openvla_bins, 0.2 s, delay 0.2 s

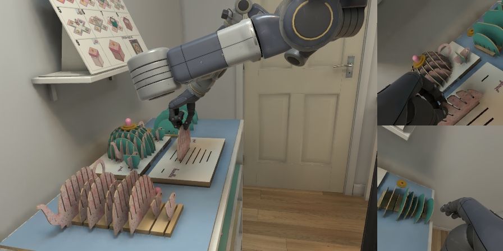R 119 -278 1182, 6 95 31, -82 -13 56, 96, tips 15 -12 123, 21 106 124, 4 106 125, -13 107 122, -28 104 102. L -16 3 948, 4 94 34, 92 9 -37, 0, tips 16 -42 124, 21 -56 124, 3 -53 123, -10 -40 66, -21 -39 60. Base. Camera 436, -6 -95 -32

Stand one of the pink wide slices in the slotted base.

128 128 128 128 128 128 255 128 128 128 128 128 128 128 128 128 128 128 128 128 128 128 128 131 129 128 128 128 0 128 128 128 128 128 128 128 128 128 128 128 128 128 128 128 128 128 128
